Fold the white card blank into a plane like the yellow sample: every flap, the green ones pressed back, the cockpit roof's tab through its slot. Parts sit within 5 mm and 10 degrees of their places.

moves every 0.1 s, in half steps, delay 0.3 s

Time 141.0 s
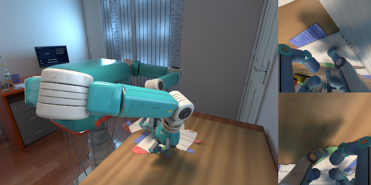C520 R520601354488598517447479582006t500500623i519500591m500519591r481500591e465525314 L513600378491585448547549573020t500514629i519500591m500481591r481500591e555555467

R498506500483504489500 L496510504t500498499
R498510500 L498518502t500498499
R498512500 L498522500t500497499
R498510500 L498524500t500499500
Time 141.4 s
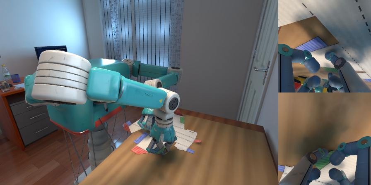C520 R520602354500600500449500586006t500500623i519500591m500519591r481500591e464519316 L512601381490585448549550572013t500508627i519500591m500481591r481500591e555556469

L496520500t500499500
Lt500503502
Rt500498501
hold
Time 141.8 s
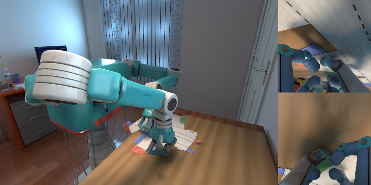C520 R520603353500600500449500586005t500501622i519500591m500519591r481500591e465520316 L512604381490585448549550572001t500495620i519500591m500481591r481500591e555558470

Rt500497502 Lt500508505
hold
R494506506 Lt500509506
R491506509t500497503 Lt500510506
R487508517t500497502 Lt500511507
R484510523 Lt500512507
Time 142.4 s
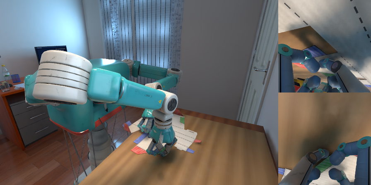C520 R520603353500600500449500586005t500501623i519500591m500519591r481500591e465520316 L512604381490585448549550572000t500494619i519500591m500481591r481500591e555558470

R487512519513498511500t500499500e504510500 Lt500513507
R491514509527498518500t500503499e501532488
R496514504535500522500t500504498 Lt500514507
R496514502535500522500t500505498 Lt500515507
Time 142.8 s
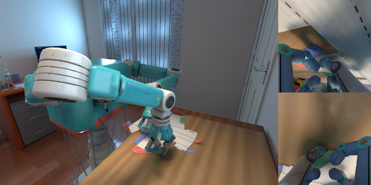C520 R518602355499600502449498586014t500492627i519500591m500519591r481500591e465519316 L512604381490585448549550571000t500494620i519500591m500481591r481500591e555558470

R494514506525498516500t500507497 Lt500516508
Rt500507497 Lt500517508
Rt500506497 Lt500518509
Lt500519509
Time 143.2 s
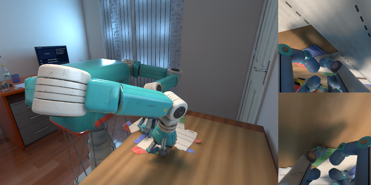C520 R519602355486597522451474583009t500497625i519500591m500519591r481500591e464527313 L512604381490585448549550571001t500495620i519500591m500481591r481500591e555558469

R494506506t500505497 Lt500519509
R496504504512500507500t500506497 Lt500520509
R496502502521500513500 Lt500520509
R496498502523500514500 Lt500521509
R496496504519500511500
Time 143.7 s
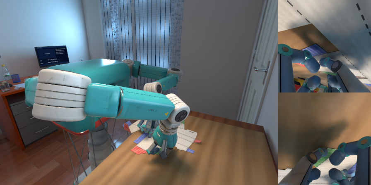C520 R519603355486596523451473583007t500499624i519500591m500519591r481500591e464528312 L512604380490584447549550571002t500496621i519500591m500481591r481500591e555558469

R494492506515498509500t500506496 Lt500522509
R493492508512498507500 Lt500523509
hold
R495496508504500504500t500508495 Lt500523509
